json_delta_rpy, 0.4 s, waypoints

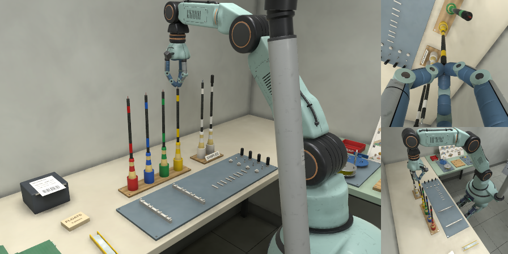R 539 -50 362, 2 -1 -100, 100 -9 2, 1, tips 0 -9 146, 7 3 147, -8 4 147. Base. Camera -342 762 603, 67 -67 -33, -71 -71 1

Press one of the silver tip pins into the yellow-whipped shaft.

{"arm": {"position": {"x": -0.2, "y": 0.0, "z": -5.4}, "thumb": {"thumb_x": 0.0, "thumb_y": 6.5, "thumb_z": -3.5}, "index": {"index_x": -9.0, "index_y": -6.0, "index_z": -6.0}, "middle": {"middle_x": 10.0, "middle_y": -6.0, "middle_z": -7.0}}, "base": {"forward": -0.2, "left": -0.1, "turn_left": 0.0}}
